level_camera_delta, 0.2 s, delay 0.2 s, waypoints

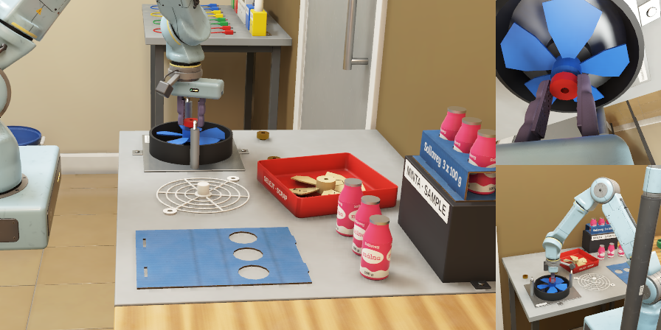R -113 498 1643, 0 100 0, -99 0 17, 29. Base. Camera 572, 1 34 94, 100 -4 0

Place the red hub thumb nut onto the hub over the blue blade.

R509502512499607500494 B500500500
